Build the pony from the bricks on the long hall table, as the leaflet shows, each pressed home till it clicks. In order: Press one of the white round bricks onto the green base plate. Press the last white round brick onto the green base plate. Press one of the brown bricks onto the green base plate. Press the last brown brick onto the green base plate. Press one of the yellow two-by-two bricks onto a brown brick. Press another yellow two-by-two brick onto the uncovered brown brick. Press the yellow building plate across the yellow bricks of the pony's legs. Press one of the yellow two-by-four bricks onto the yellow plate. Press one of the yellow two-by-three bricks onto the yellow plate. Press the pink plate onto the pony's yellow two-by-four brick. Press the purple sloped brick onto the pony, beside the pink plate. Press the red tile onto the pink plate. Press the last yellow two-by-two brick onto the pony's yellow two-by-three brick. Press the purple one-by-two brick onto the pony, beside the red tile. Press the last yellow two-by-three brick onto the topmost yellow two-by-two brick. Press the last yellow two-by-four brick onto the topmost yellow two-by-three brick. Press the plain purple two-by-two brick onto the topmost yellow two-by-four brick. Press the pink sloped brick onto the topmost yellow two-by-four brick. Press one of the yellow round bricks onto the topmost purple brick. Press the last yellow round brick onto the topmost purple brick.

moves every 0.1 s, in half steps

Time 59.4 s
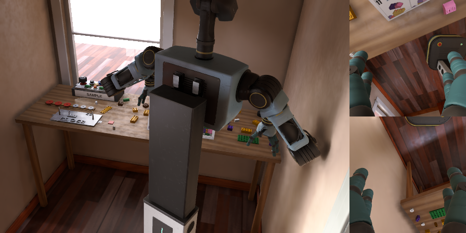C530 R621724560500600500419500559111t519434631i519566631m481566631r481434631e631674484 L482726651500600500581500441112t519566631i519434631m481434631r481566631e443663586

R501500497 L501498497
L512492490512500492500
L530482480529498479500
L543474470548494467500
R500498496 L546470465559492459500
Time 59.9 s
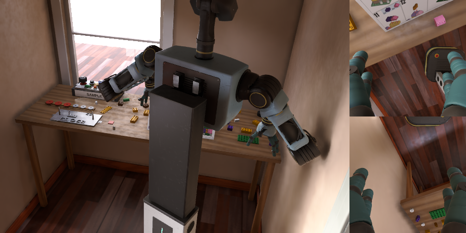C530 R622725560500600500419500559111t519434631i519566631m481566631r481434631e631674484 L487723649512598516581500442112t519566631i519434631m481434631r481566631e441665577

L545468463566492455500
L543470467570492454500
L543472470570492454500
L544472472572492456500e541494350
L545472471572492456500
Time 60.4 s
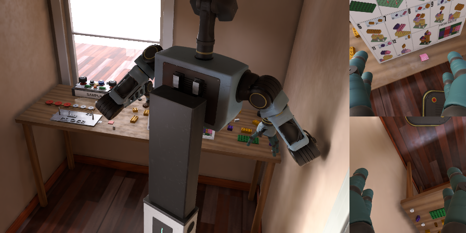C530 R622724560500600500419500559111t519434631i519566631m481566631r481434631e631674484 L497717644538571559584500446112t519566631i519434631m481434631r481566631e445669545

L547472470573492458500
L547472470571492459500
L549472468568492461500
L539478472553494471500
L524488482531496482500
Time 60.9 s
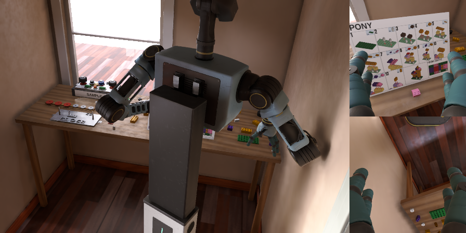C530 R622724559500600500419500559111t519434631i519566631m481566631r481434631e631674484 L507711639547528584587501451112t519566631i519434631m481434631r481566631e448664532

L511494491
hold
hold
L501500497502500499500
hold
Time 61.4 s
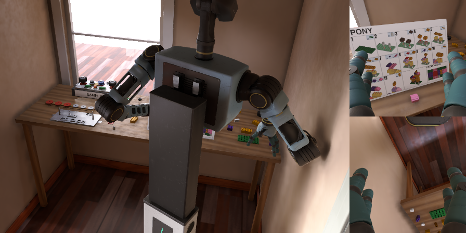C530 R622724560500600500419500559111t519434631i519566631m481566631r481434631e631674484 L508710638547523585587501451112t519566631i519434631m481434631r481566631e447664532

hold
hold
R482514516502516499500t500507500i500493500m500493500r500507500
R466530536503532498500t500512500i500488500m500488500r500512500
R449544554506552494500t500511500i500489500m500489500r500511500
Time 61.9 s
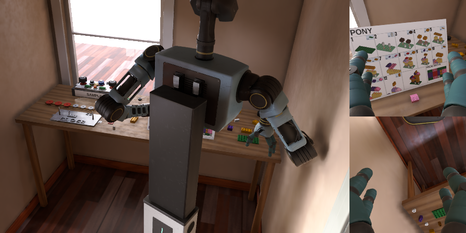C530 R619727563501600501426500567098t519443631i519558632m481558632r481442632e629676486 L508710638547523585587501451112t519566631i519434631m481434631r481566631e447664532

R440550565507566493500t500511499i500489499m500489499r500511499
R436554570508576490500t500511500i500489500m500489500r500511500
R434556571508578490500t500511500i500489500m500489500r500511500
R439552564505570490500t500512500i500488500m500488500r500512500
R448544555505556492500t500512500i500489500m500489500r500511500
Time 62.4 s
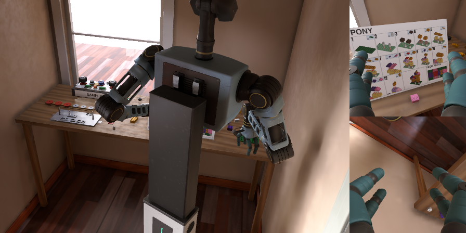C530 R607739577508600502468501595065t519460631i519542631m481542631r481458631e615685499 L507711639547523585587501452112t519566631i519434631m481434631r481566631e447664532

R463528536504534495500t500512500i500489500m500489500r500511500
R480514517t500512500i500488500m500488500r500512500
R493506504502506499500t500512500i500488500m500488500r500512500
Rt500505500i500489500m500489500r500511500
R499500498t500504500i500494500m500494500r500506500
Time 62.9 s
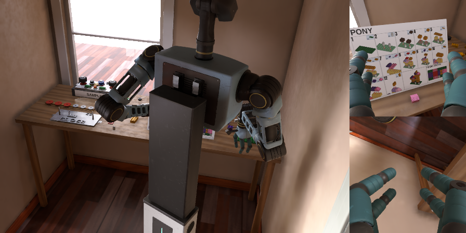C530 R603741580510599502479500598034t519476631i519526632m481526632r481474632e609686504 L508711638547523585587501451112t519566631i519434631m481434631r481566631e447664532

Rt500503499i500496499m500496499r500504499
Rt500501499 B500502501
Rt500501500i500498500m500498500r500502500 B501506505
B503512510
B505520516
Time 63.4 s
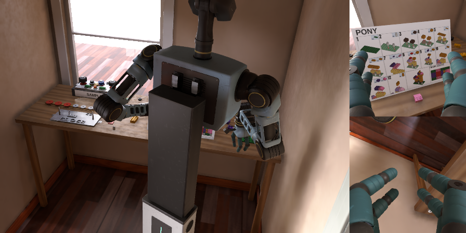C530 R600741584509600503476499597029t519478631i519523631m481523631r481477631e608686507 L503710640545523586588502453112t519566631i519434631m481434631r481566631e445664533

B506527521
B507533526
B508538531
B509543536
B510548539
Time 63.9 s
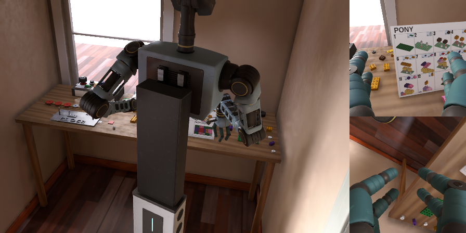C530 R577741607509600504465500594028t519478631i519523631m481523631r481477631e595686529 L474710652535523591593501464112t519566631i519434631m481434631r481566631e431664538

B510553542
B511557545
B511560548
L496500500 B512562550
B512563551
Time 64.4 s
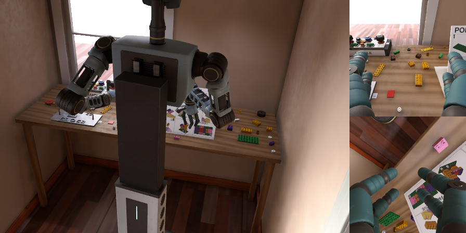C530 R535742638508600505449500586028t519478631i519523631m481523631r481477631e568686563 L426711663518523596598501481112t519566631i519434631m481434631r481566631e405664543

B512564552
B512564552
B512564551
B512563550
B512561549
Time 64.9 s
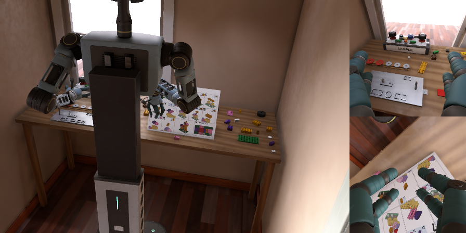C530 R485741661507600507433500575028t519478631i519523631m481523631r481477631e532686594 L374711665499523597600501500112t519566631i519434631m481434631r481566631e376664543

B511557547
B510554544
B510550540
B509545536
B508540532
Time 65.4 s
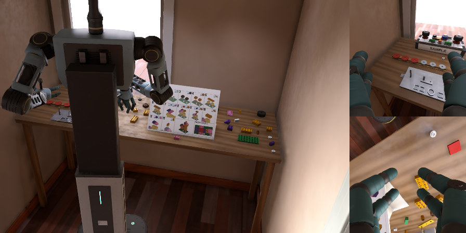C530 R447741672507599508423500564028t519478631i519523631m481523631r481477631e499686614 L335711659485523596599501515112t519566631i519434631m481434631r481566631e353664538

B507535528
B507529523
B505522518
B503515513
B502509507
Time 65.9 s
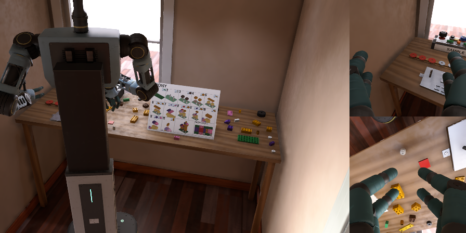C530 R423741675506599508418500558028t519478631i519523631m481523631r481477631e481686622 L313711654477523595597501523112t519566631i519434631m481434631r481566631e342664535

hold
hold
hold
hold
hold
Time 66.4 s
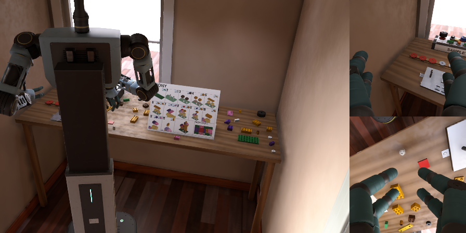C530 R423741675506600508418500558028t519478631i519523631m481523631r481477631e479686623 L314710654477523595597501523112t519566631i519434631m481434631r481566631e341664535

hold
hold
hold
hold
R502502498 L502502498
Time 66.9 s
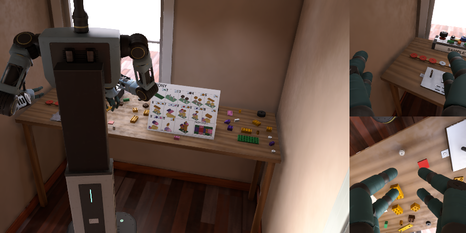C530 R423741675506600508418500558028t519478631i519523631m481523631r481477631e479686623 L313710654477523595597501523112t519566631i519434631m481434631r481566631e341664535

R500512498e500514500 L502512498e500514500
R500530498e500530500 L500528498e500530500
R500548498e500546500 L500548498e500546502
R502562500e498552500 L500562498e495556503
R502564500e498556500 L502562500e495558503
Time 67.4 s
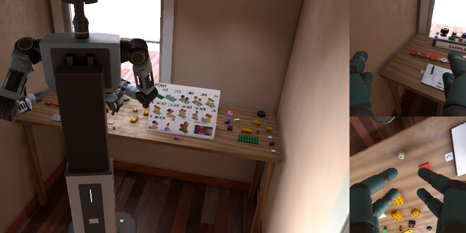C530 R423750675506600508418500558028t519478631i519523631m481523631r481477631e479692623 L313719654477523595597501523112t519566631i519434631m481434631r481566631e340670535

R502562500e500556500 L502562500e498558502
R500556498e500556500 L502556498e500556500
R500554498e500556500 L502554498e500556500
R502544498e502556500 L502546498e505552497
R502530498e502544500 L500530498e505542495
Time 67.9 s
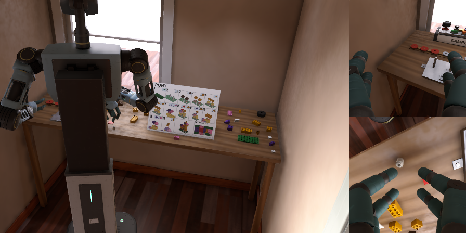C530 R423761675506600508418500557028t519478631i519523631m481523631r481477631e479703623 L313730654477523595597501523112t519566631i519434631m481434631r481566631e340682535

L500514498
hold
hold
hold
R511510498
R519518497500502500500
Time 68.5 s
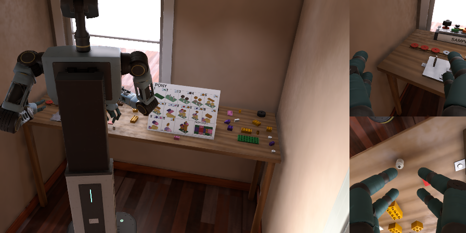C530 R423762675506599508418500557028t519478631i519523631m481523631r481477631e480707623 L313731654477523595597501523112t519566631i519434631m481434631r481566631e341685535

R527526496
R529530497500504500500
R523538496
R514544498
R506542499
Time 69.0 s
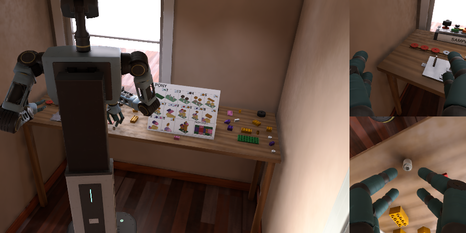C530 R428768675506600508419500559028t519478631i519523631m481523631r481477631e482707621 L313731654477523595597501523112t519566631i519434631m481434631r481566631e341685535

R502534500
R502522500
R502514498
hold
hold
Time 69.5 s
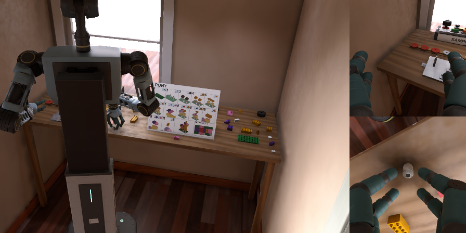C530 R428774675506600508419500559028t519478631i519523631m481523631r481477631e481707620 L313731654477523595597501523112t519566631i519434631m481434631r481566631e341685535

hold
R500500500
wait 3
Rt500506500i500493500m500493500r500507500
R502498498i500494500m500494500r500506500
Rt500509497i500485495m500485495r500515495
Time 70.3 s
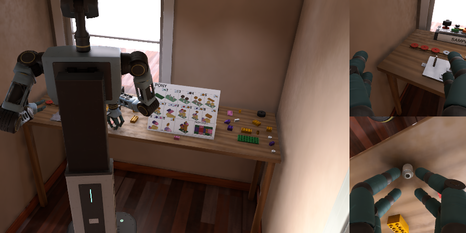C530 R428774675506600508419500559020t519482631i519519631m481519631r481481631e481707620 L313731654477523595597501523112t519566631i519434631m481434631r481566631e341685535

Rt500504500i500495500m500495500r500505500
Rt500504500i500496500m500496500r500504500
Rt500498501i500503501m500499502r500501502
Rt500505498i500491496m500493497r500507497
Rt500517491i500473485m500476486r500524486
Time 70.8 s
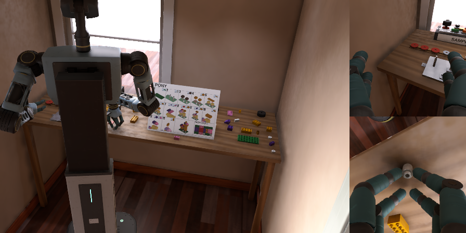C530 R428774675506600508419500559013t519485631i519514631m481510630r481490630e481707620 L313731654477523595597501523112t519566631i519434631m481434631r481566631e341685535

Rt500527484i500460472m500464472r500536472
Rt500529482i500459469m500466472r500534472
Rt500528483
Rt500527484i500459468
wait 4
R502498498
hold
hold
hold
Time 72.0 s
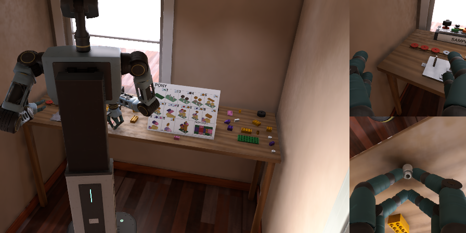C530 R428774675506600508419500559008t519488629i519512630m481505627r481495627e482707620 L313731654477523595597501523112t519566631i519434631m481434631r481566631e341685535

R500482498
R502460498500496500500
R504432499500478500500
R509412497500458500500
R517398497500438500500
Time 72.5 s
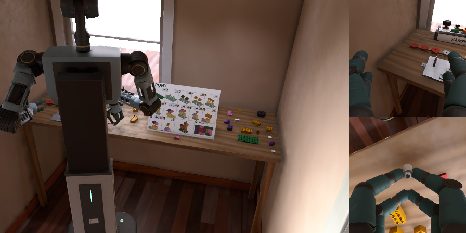C530 R428767675505599509416500554008t519488629i519512630m481505627r481495627e485706621 L313731654477523595597501523112t519566631i519434631m481434631r481566631e341685535

R523392496500426500500
R534394493498418500500
R544400493498414500500
R556410491498412498500
R569418489500412498500
